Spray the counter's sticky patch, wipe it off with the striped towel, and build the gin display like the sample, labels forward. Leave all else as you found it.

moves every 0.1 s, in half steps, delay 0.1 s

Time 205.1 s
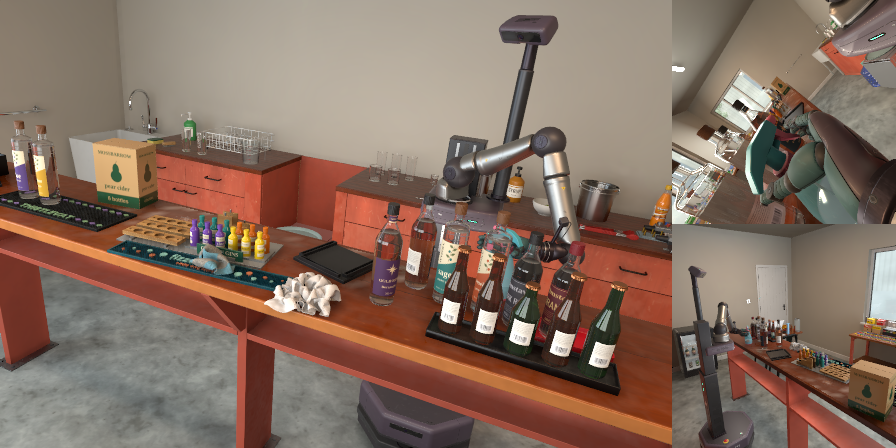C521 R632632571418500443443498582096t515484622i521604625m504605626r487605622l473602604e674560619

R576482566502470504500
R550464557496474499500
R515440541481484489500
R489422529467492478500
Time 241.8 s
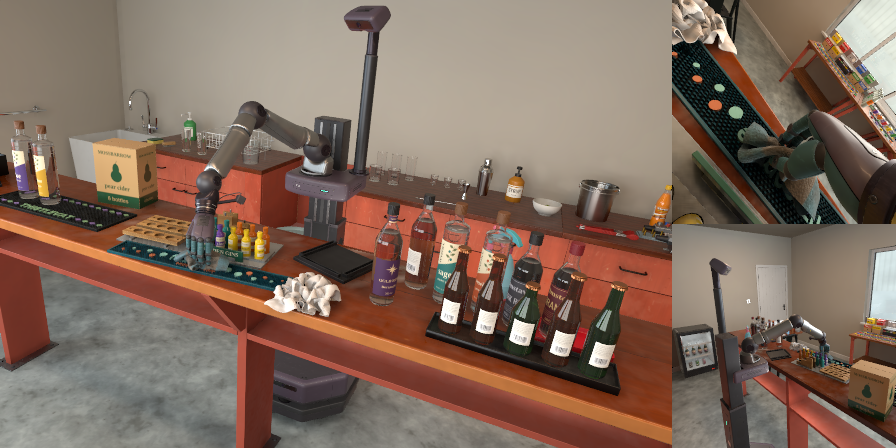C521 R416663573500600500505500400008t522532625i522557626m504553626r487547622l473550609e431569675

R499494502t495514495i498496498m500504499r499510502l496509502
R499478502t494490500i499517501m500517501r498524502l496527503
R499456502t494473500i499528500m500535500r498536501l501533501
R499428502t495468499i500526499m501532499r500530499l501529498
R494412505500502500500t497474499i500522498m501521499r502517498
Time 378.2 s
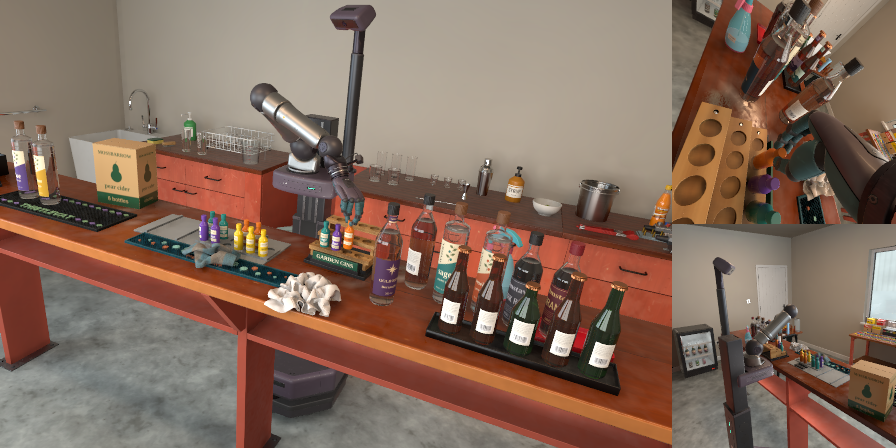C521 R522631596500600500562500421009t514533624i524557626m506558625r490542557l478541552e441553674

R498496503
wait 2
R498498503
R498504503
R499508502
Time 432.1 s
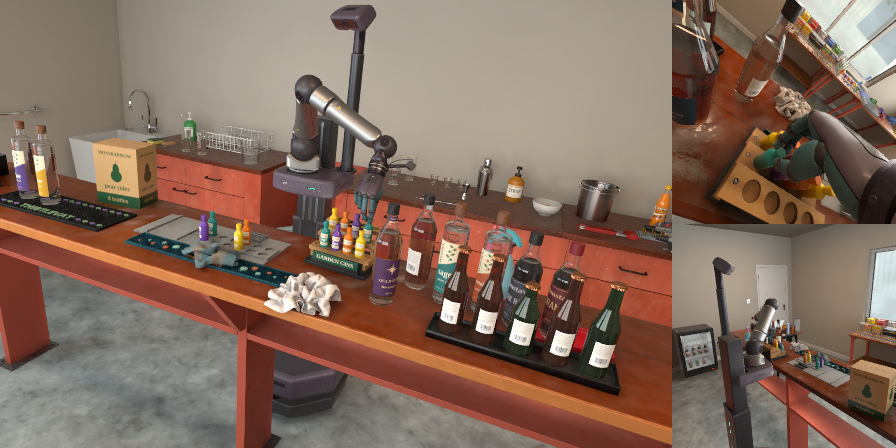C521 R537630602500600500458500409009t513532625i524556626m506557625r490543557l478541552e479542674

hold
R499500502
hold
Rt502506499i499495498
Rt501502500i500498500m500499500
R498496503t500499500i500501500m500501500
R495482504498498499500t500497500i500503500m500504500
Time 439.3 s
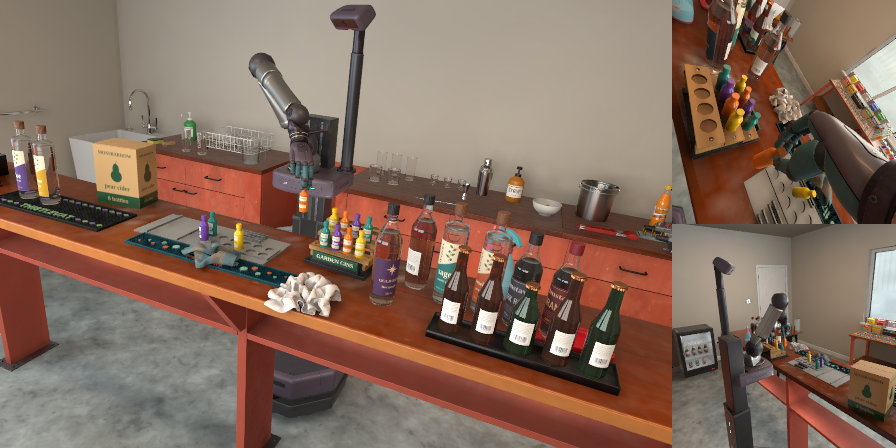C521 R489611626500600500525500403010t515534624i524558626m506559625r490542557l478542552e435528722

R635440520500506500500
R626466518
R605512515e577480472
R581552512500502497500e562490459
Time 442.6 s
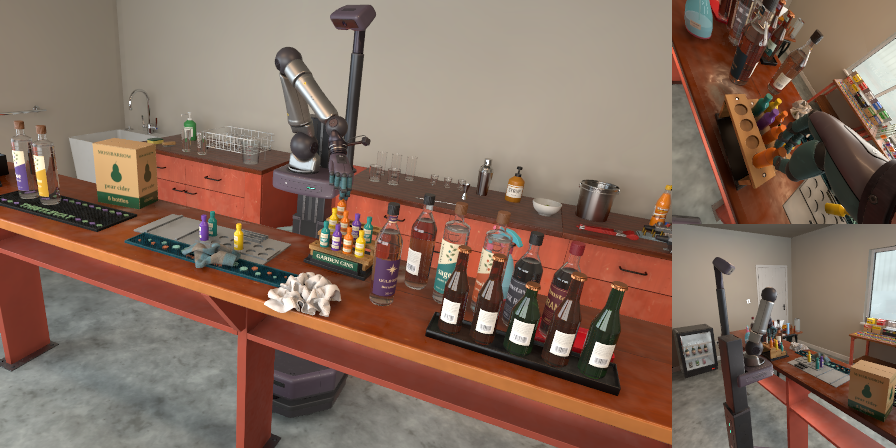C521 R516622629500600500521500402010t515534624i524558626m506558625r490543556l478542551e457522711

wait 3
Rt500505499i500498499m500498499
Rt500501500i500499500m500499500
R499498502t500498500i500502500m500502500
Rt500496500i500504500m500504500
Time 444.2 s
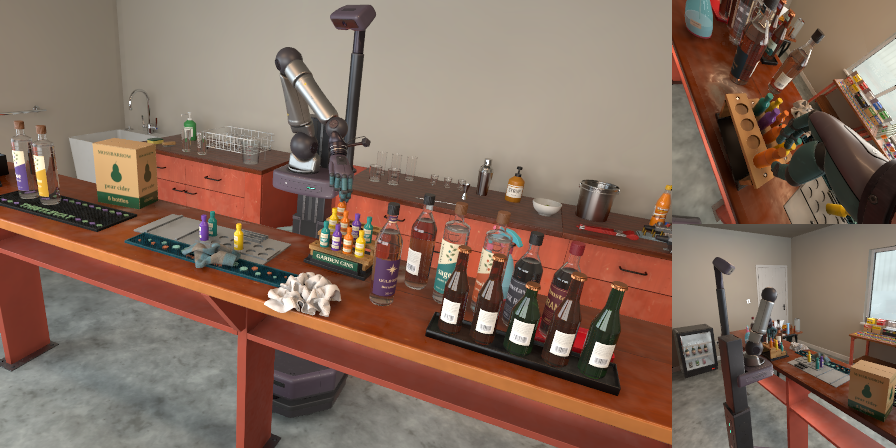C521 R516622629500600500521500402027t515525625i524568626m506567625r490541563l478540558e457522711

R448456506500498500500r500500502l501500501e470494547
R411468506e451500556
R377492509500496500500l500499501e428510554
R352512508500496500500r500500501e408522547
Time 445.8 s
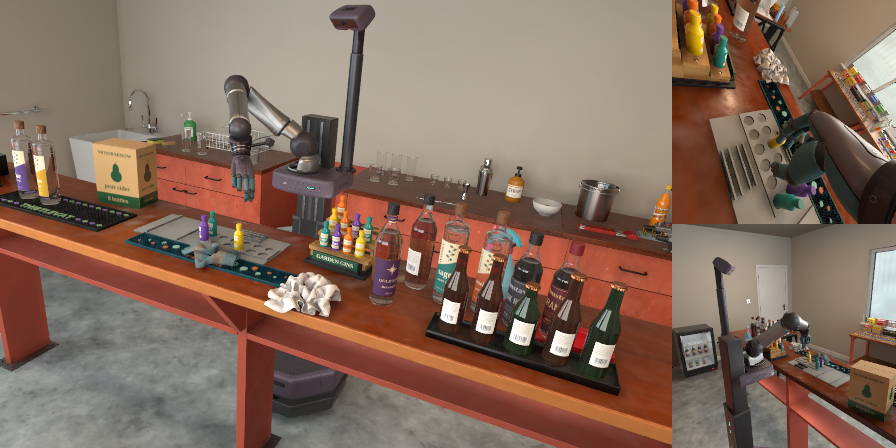C521 R428632633500600500529500404027t515525625i524568626m507567625r490540566l478539560e400560743

R368530507
R398530507502496501500
R436532505
R469528505e487532501
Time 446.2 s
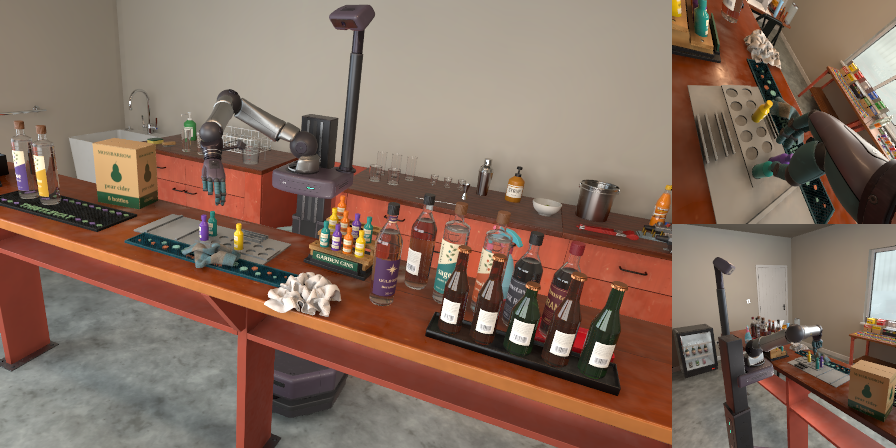C521 R407637634501600500531500405027t515525625i524568626m507567625r490540566l478539560e395571746

R492518501499500502500e493518500
hold
hold
hold
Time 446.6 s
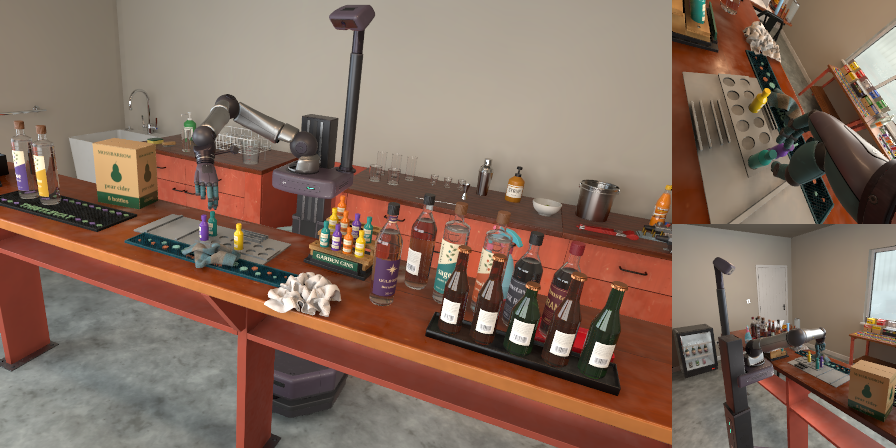C521 R405640634500600500532500405027t515525625i524568626m507567625r490540566l478539560e394573746

hold
hold
hold
R506498502
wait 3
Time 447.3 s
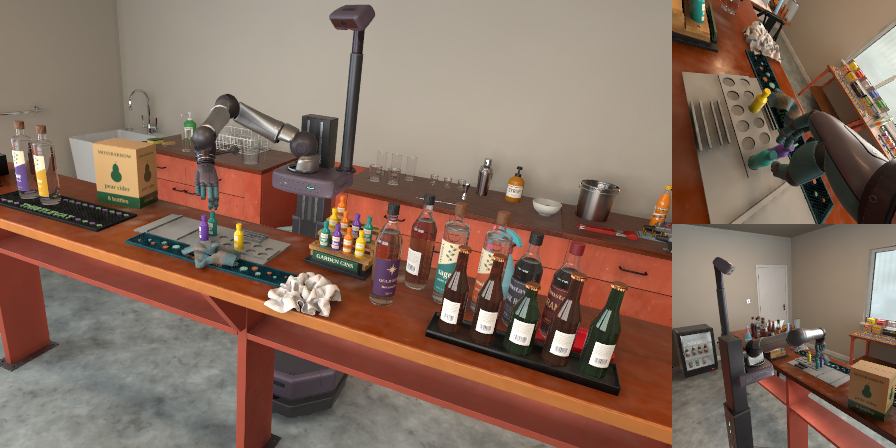C521 R405640634500600500532500405027t515525625i524568626m507567625r490540566l478539560e394573746

R503502502
R502514501
R502526501
R500536503
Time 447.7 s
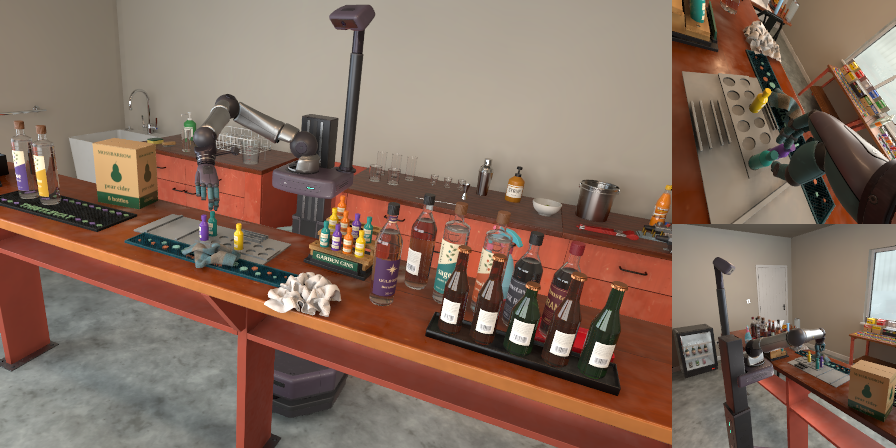C521 R405642633500600500532500405027t515525625i524568626m507567625r490540566l478539560e394574745

R500536503
R500526503
hold
hold
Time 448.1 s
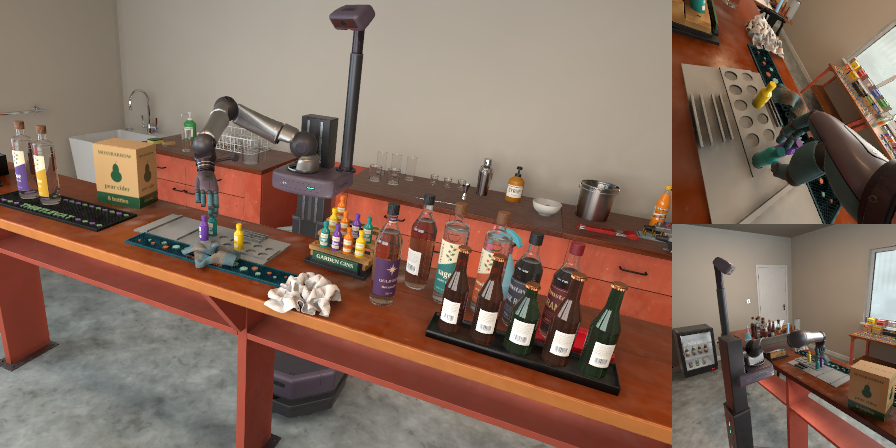C521 R405647634500600500532500405027t515525625i524568626m507567625r490540566l478539560e393576745

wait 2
Rt500506500i500494500m500495500
hold
Rt500506500i500494500
Rt500506500i500494500m500495500
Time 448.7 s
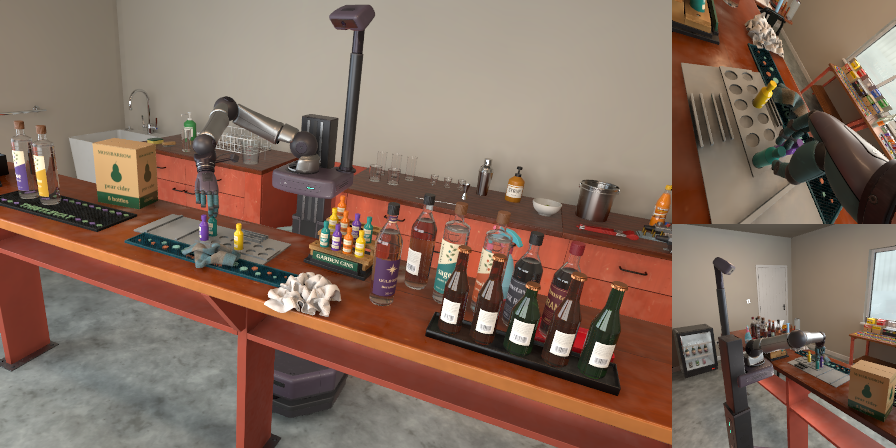C521 R405647634500600500532500405018t515530625i524563626m507563625r490540566l478539560e393576745

Rt500505500i500494500m500495500
Rt500505499i500493499m500495500
Rt500500499i499499499m500495500
Rt501505499i499496499m500499500
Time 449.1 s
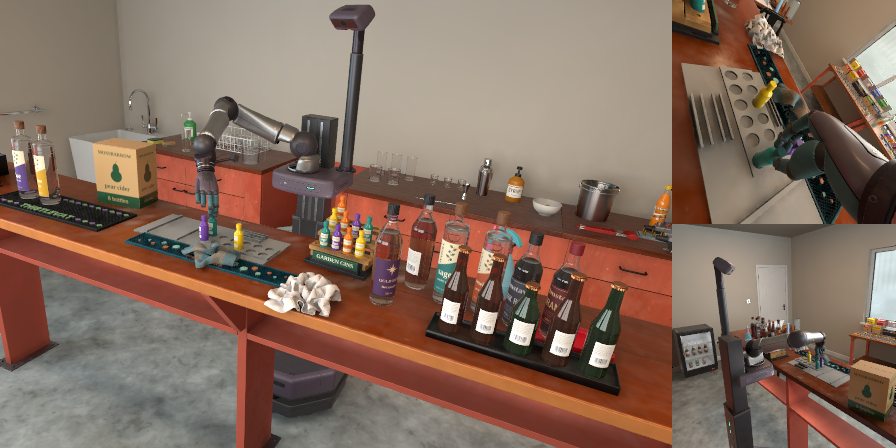C521 R405647634500600500532500405011t515533625i525558626m507559625r490540566l478539560e393576745

Rt501510498i498495499m499498499r500500498l501501498
Ri499495499r500500497
R506490499t501508498l501500497
R510472497r500500497l500500497
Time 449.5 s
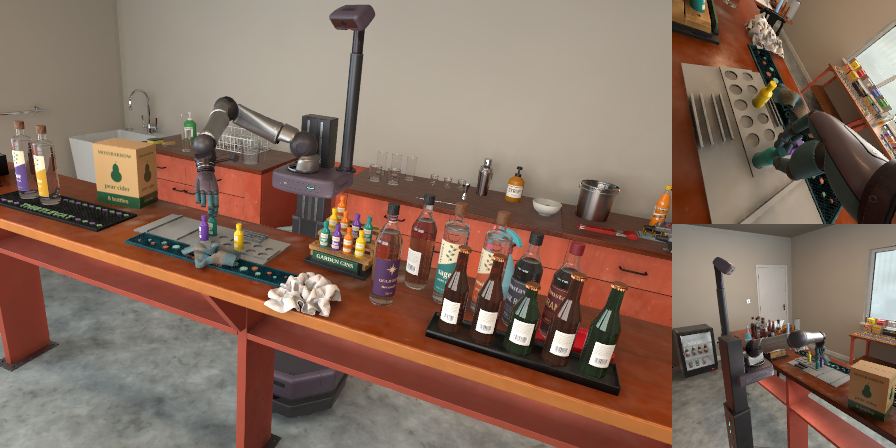C521 R405647634500600500532500405010t514534625i524559626m506559626r490541564l479539558e393575745

R529448487500498500500r500500497
R556428474500496500500l500501498e514458478
R586412464t501508498r500501497l500501498e521444461
R609400456500494500500i499494498m500497498e528434451
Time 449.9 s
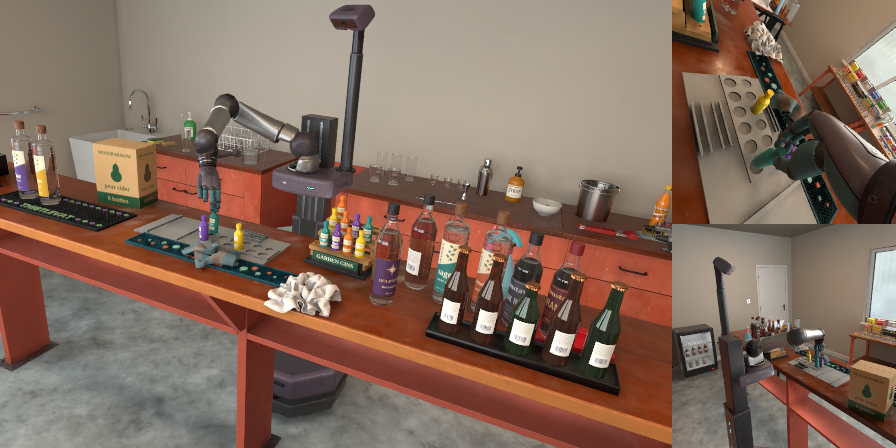C521 R410639631500600500533500405010t514534625i524559626m506558625r490540561l479540555e395569742

R624394457t501509497r500501498l500501498e536426447
R632392458500494500500r500501498e540426445
R640400461500494500500l500501498e546426444
R649414463500492500500e551430438
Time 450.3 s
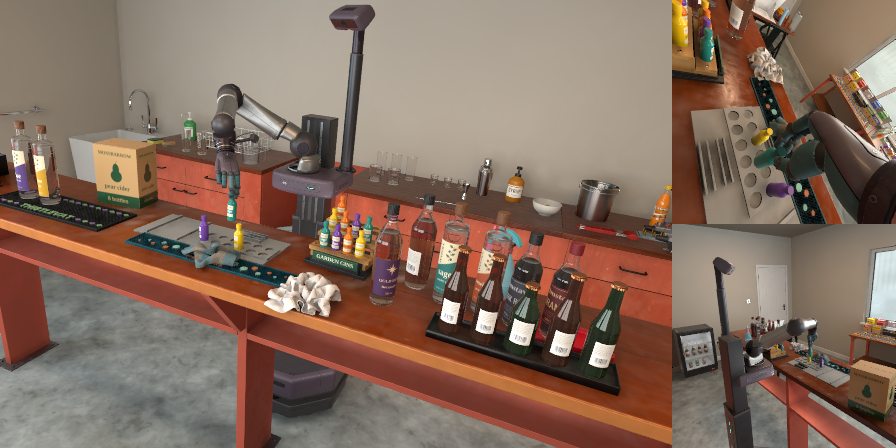C521 R429623624500600500535500406009t514534624i524558626m506558625r490542558l478541553e401557733

R655428468500492500500e555434436
R662436472500492500500r500501499e559436437
R664438479498494499500e564438440
R665440488498494499500e569440444
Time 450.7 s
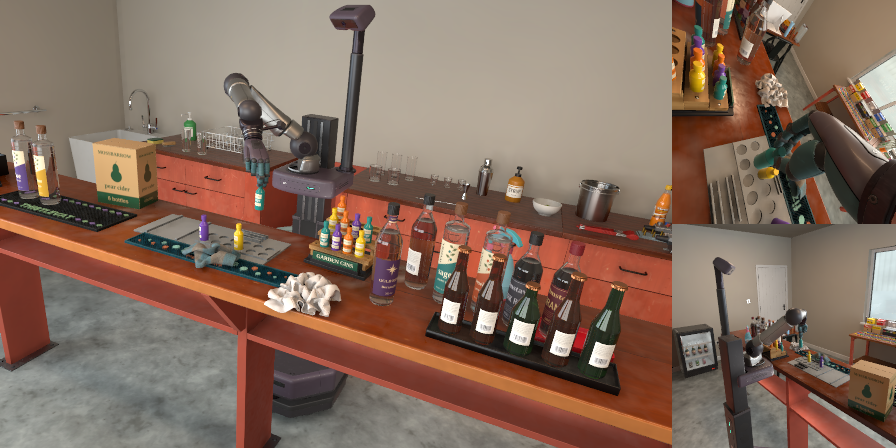C521 R455611618500600500539500408009t514534624i524558626m506558625r490542557l478541552e411546723

R665440495498494499500e572444449
R665440502500492500500e576448451
R664440509500492500500e578450455
R664440516500492500500e581454460
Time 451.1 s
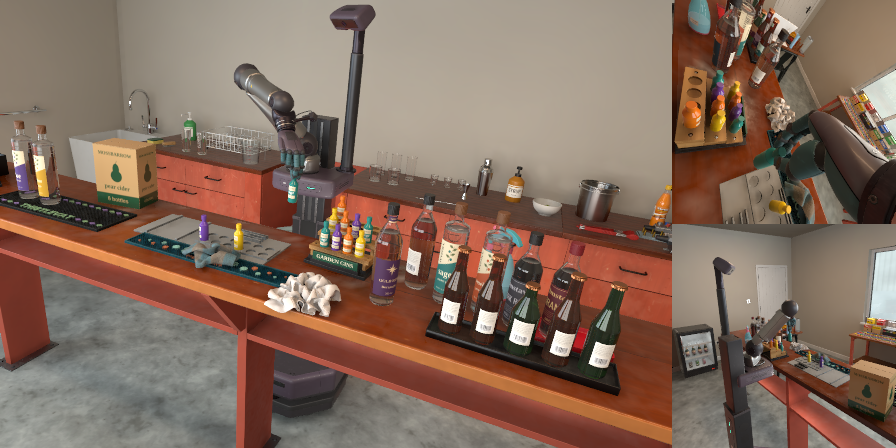C521 R482601616500600500543500410009t514534624i524558626m506558625r490543557l478541552e423537714

R659442523498494499500e582456466
R653448528498494499500
R641476531498494499500
R625520532500494500500
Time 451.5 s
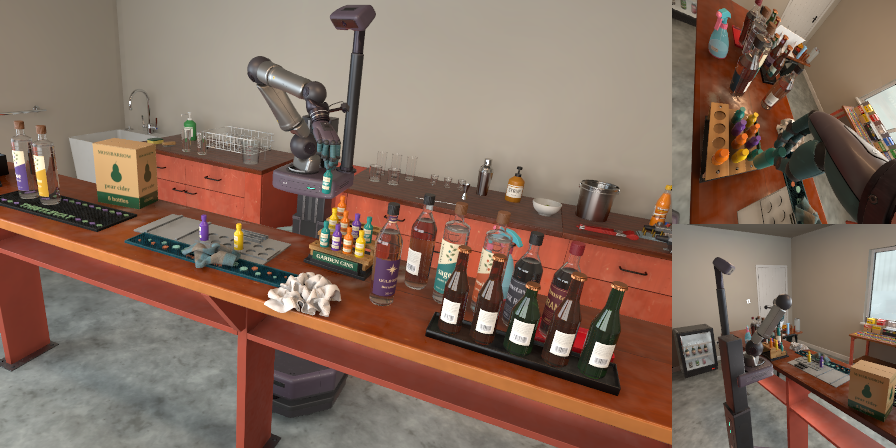C521 R508592619500600500546500411009t514534624i524558626m506558625r490543557l478541552e437530709

R600570529
R571610525e548496461
R541620518500498497500e537502463
R519608514t502509498i498493498e525506466
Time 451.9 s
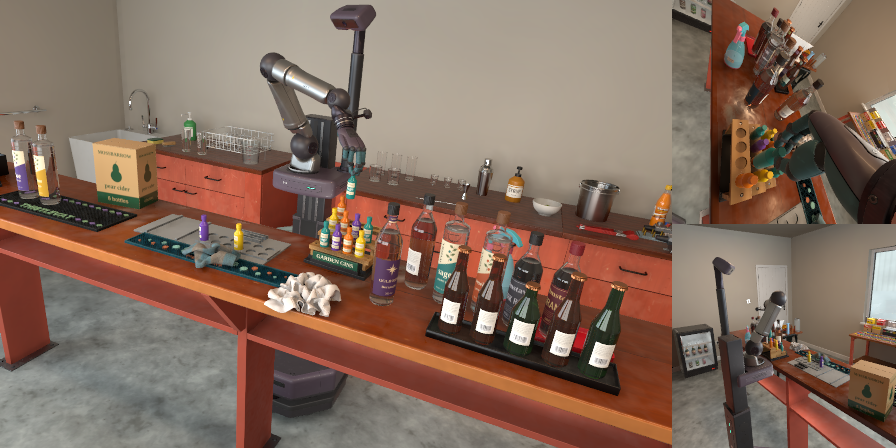C521 R524604623499600500548501412009t514534624i524558626m506558625r490543557l478541552e446528703

R506576509
hold
R499514504
hold
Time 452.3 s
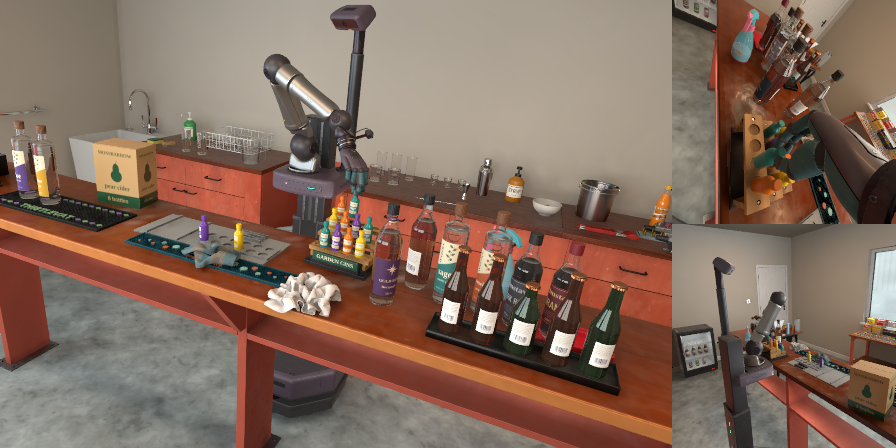C521 R526616624500600500549500413009t514534625i524558626m506558625r490543557l478541552e448529700

hold
hold
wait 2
R495498506
R494498505
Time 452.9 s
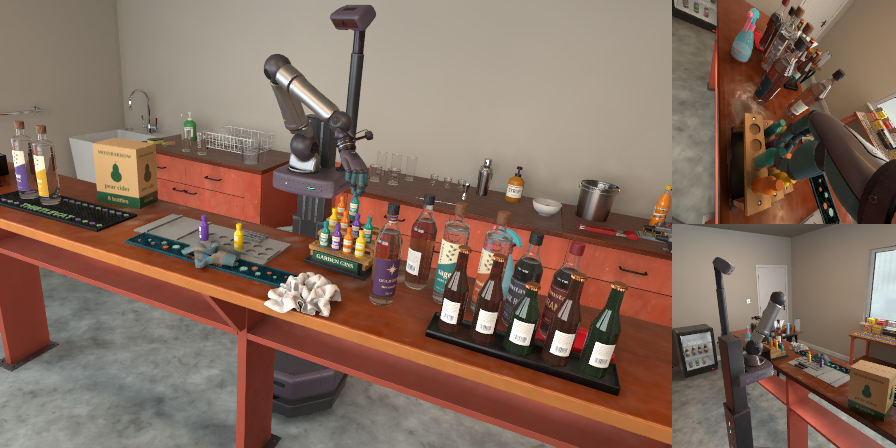C521 R526616624500600500549500413009t514534625i524558626m506558625r490543557l478541552e448529700

hold
hold
hold
hold
R499500504
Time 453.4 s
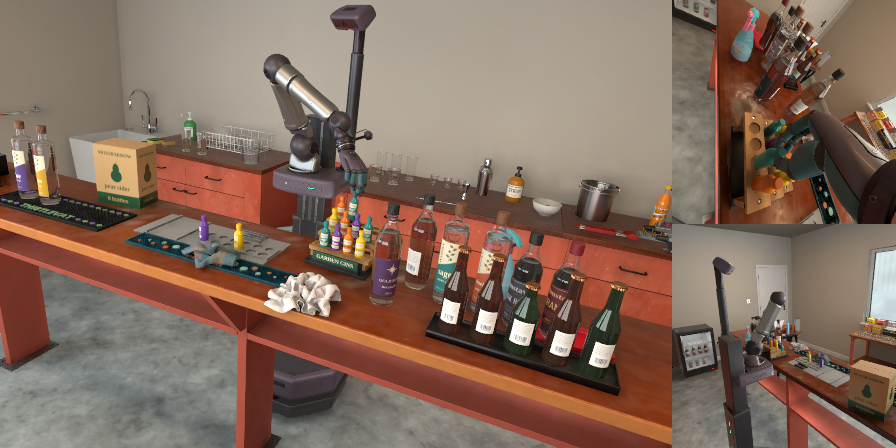C521 R525616625500600500549500413009t514534625i524558626m506558625r490543557l478541552e448529701

R499504504499500502500
R501510506
R501512506
R501512506
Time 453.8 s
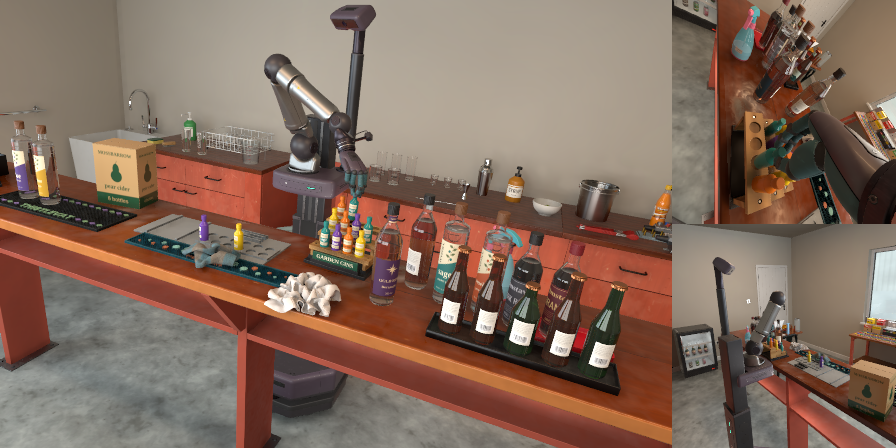C521 R526618625500600500549500413009t514534625i524558626m506558625r490543557l478541552e449528700

R501512506
R499512504i499493497m501498499
R499512504
R499512504
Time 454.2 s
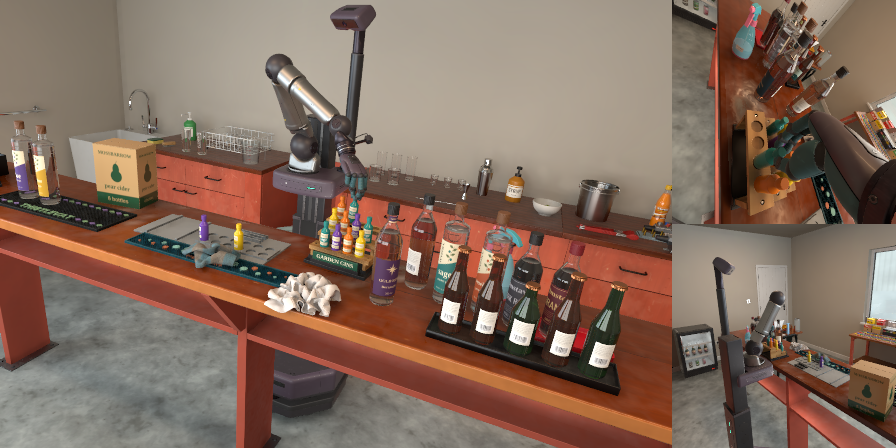C521 R526620625500600500549500413009t514534625i524558626m507558625r490543557l478541552e450528700

R499512504
R498510503
R498508503
hold
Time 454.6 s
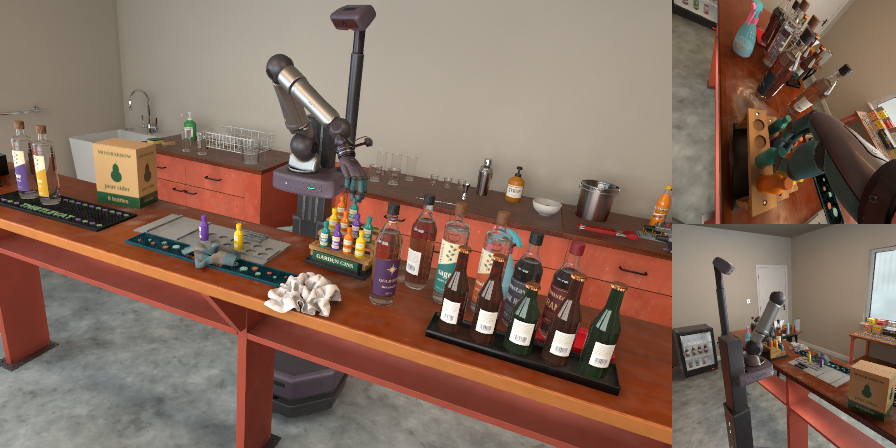C521 R526622625500600500549500413009t514534625i525558626m507558625r490543557l478541552e451529699

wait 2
Rt502506499i499495499m500499500
Rt501502500i500499500
Rt500499500i500501500m500501500
Rt500497500i500503500m500503500
Rt500495500i500506500m500506500
Rt501491499i499511499m500511500r500498503l501498503
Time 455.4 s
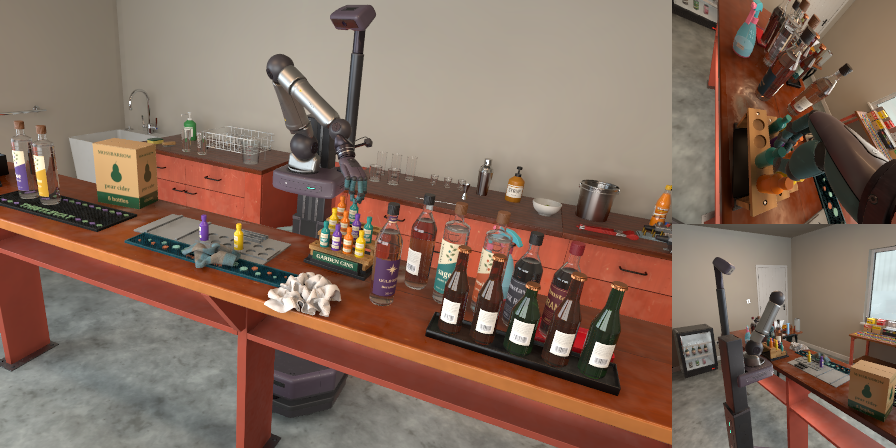C521 R526623625500600500549500413013t514532625i525560626m507560625r490543557l478541552e451528699

Rt501494499i499508499m500508500r500497504l500499503
Ri499504499m500503500r500497504l501498506
Rr500499506
Ri500499500l501499504
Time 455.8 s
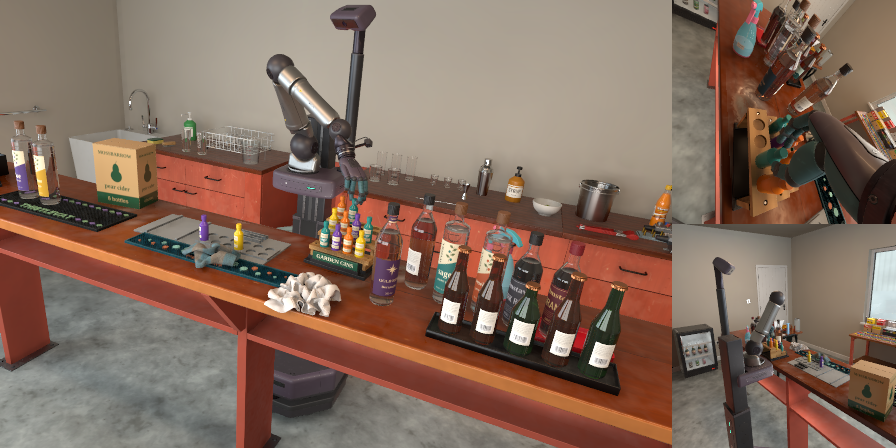C521 R526623625500600500549500413028t515525624i524569625m507569625r490540561l479539556e451528699

R498494503l500500502
R496478502t500501500
R486460502500502500500r500500501l500500501
R461444499500510500500
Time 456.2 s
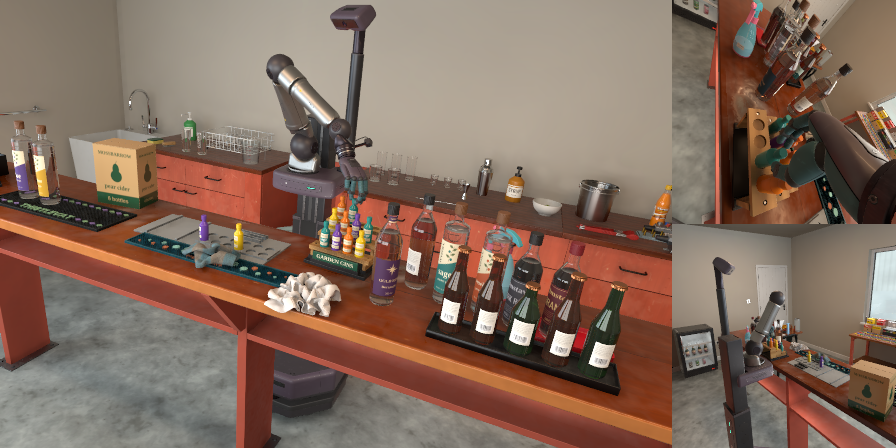C521 R526621625500600500549500413027t515525624i524568625m507568625r490540565l479539559e450528700

R429442492500518500500e468490551
R392460485500528500500e465490558
R365486480500534500500
R349514479500538500500
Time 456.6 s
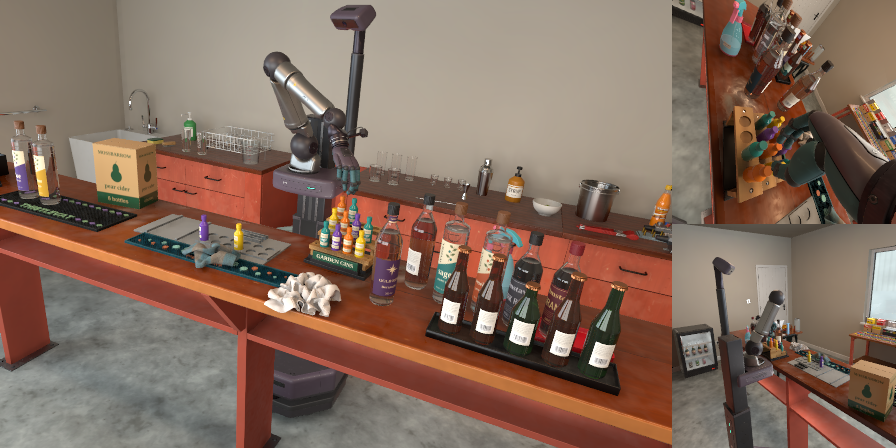C521 R514613623500600500539500408027t515526624i524568625m507568625r490540566l479539560e445526709

R347530479500540500500
R345540478500540500500
R345546478500540500500e487500515
R345548478500540500500e484506505
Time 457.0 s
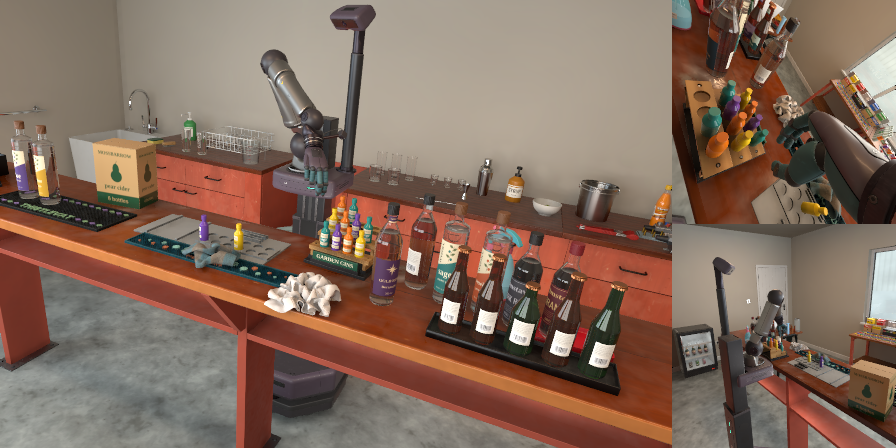C521 R489618619500600500518500402027t515526624i524568625m507568625r490540566l479539560e443525715

R345550478500540500500e482508497
R345550478500540500500e485510489
R345548478499540502500e483512483
R347550479499540502500
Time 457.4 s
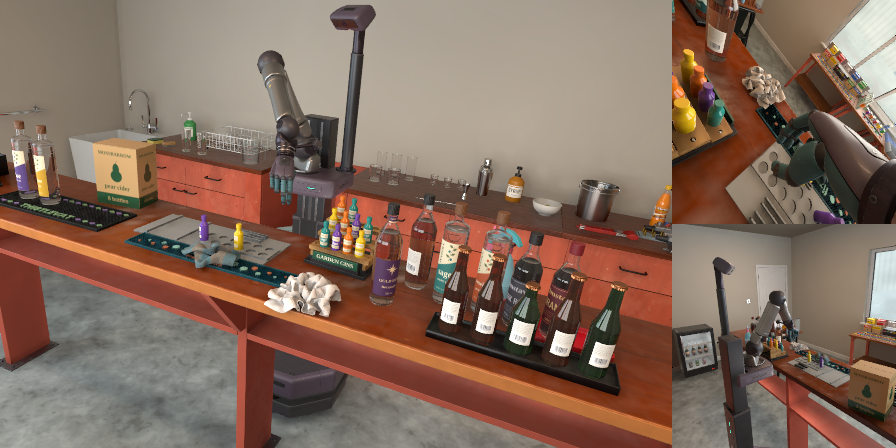C521 R463626615501600500495500400027t515526624i524568625m507568625r490540566l479539560e440527714

R351548480499538502500
R367544482499534502500
R389540485499528502500
R425540490499520502500
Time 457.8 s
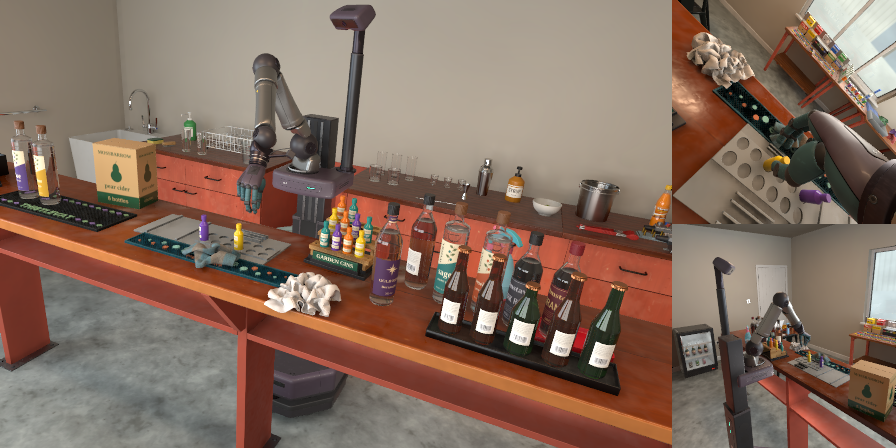C521 R440634611500600500474500403027t515526624i524568625m507568625r490540566l479539560e436531709

R456536495
R483526500
hold
hold
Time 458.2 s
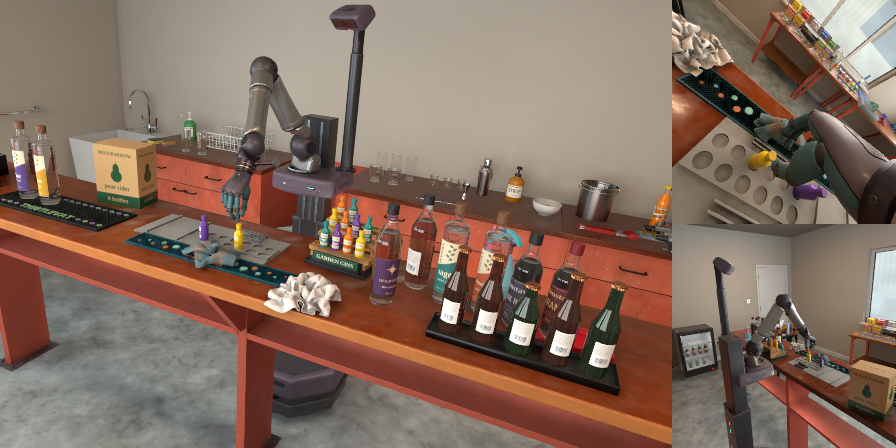C521 R432640610500600500468500405027t515526624i524568625m507568625r490540566l479539560e436532705

R500498503500500500500
R500498503
hold
hold
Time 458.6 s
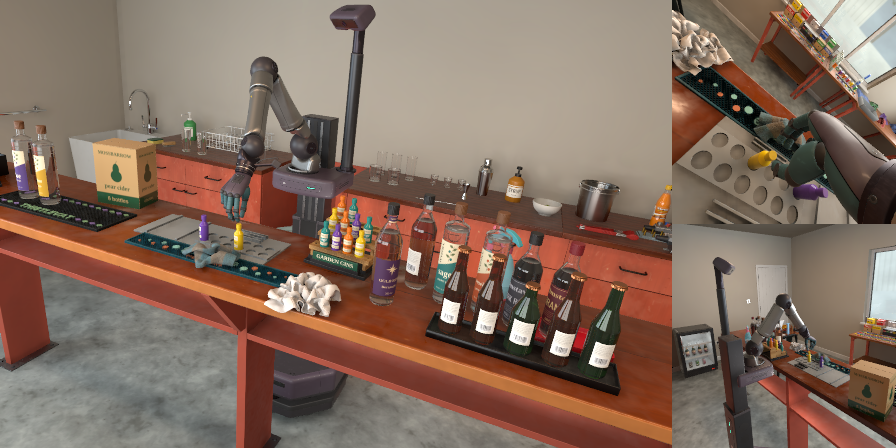C521 R432640610500600500468500405027t515526624i524568625m507568625r490540566l479539560e436532705

hold
hold
R502500501
hold
hold
R500498503
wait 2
R500512503e496506492
R502526501
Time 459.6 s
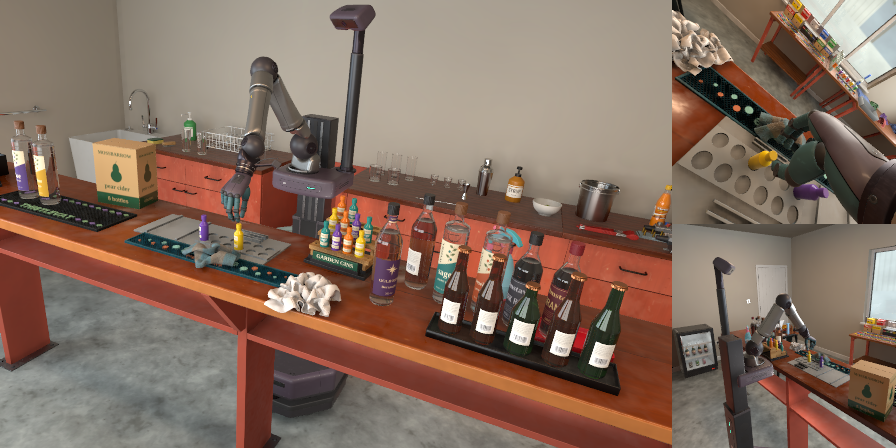C521 R432640610500600500468500405027t515526624i524568625m507568625r490540566l479539560e436532705

R503538502
R502540501
R502528504
hold
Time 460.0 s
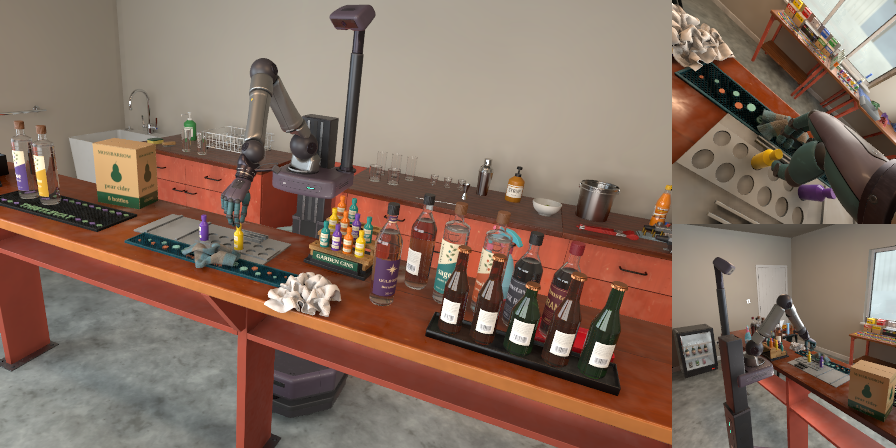C521 R433646609500600500468500405027t515526624i524568625m507568625r490540566l479539560e437534701

hold
hold
hold
Rt500504500i500496500m499496500
hold
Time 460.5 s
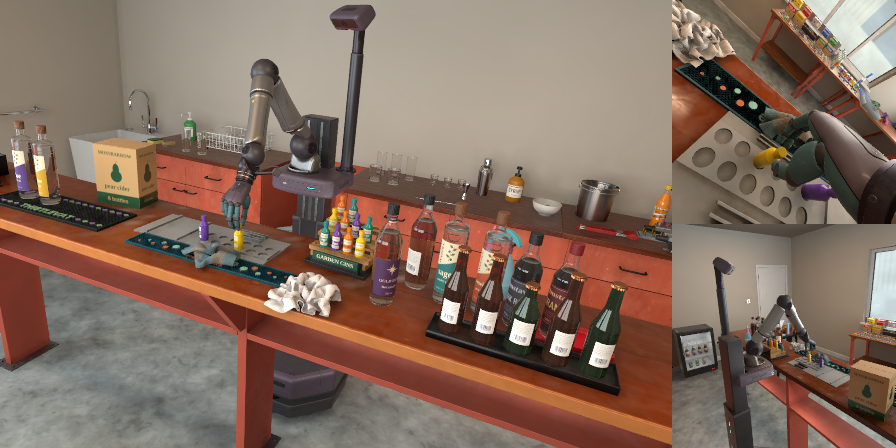C521 R433647610500600500468500405026t515526624i524568625m507568625r490540566l479539560e437534700

Ri500496500m500496500
Rt500503500i500496500m500496500
Rt500503500i500496500m500496500
Ri500496500m500496500
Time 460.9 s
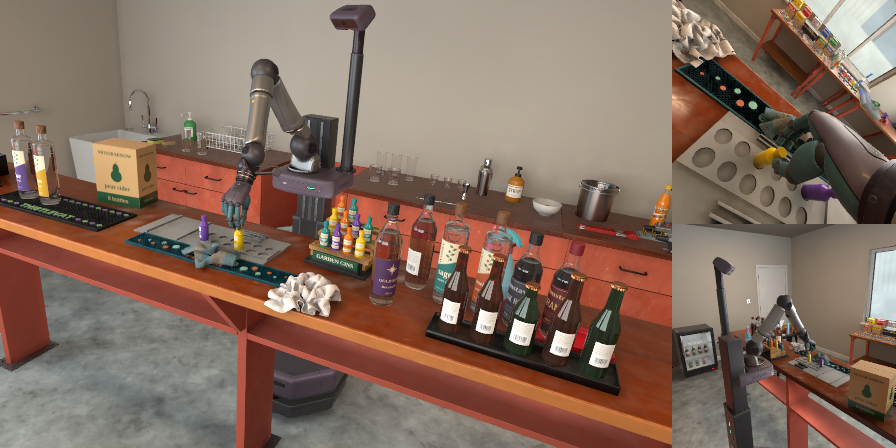C521 R433647610500600500468500405017t515531624i524562625m506562625r490540566l479539560e437534700

Rt500503500i500496500m500496500
Rt500503500i500496500m500496500
Rt500499500i500496500m500501500
Rt500501500i499500500m500499500
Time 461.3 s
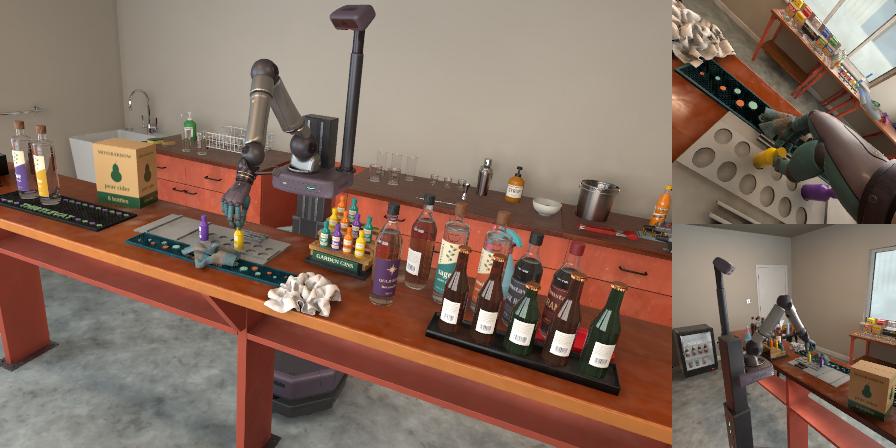C521 R433647610500600500468500405011t515532624i524558625m506559626r490540566l479539560e437534700

Rt500505499i499499500m500497499r500501499l500500499
Rt501507498i499499499r500500497l500500497
R499496502t500506499i500498499
R503482500t500506499i500497499m500497499r500500497
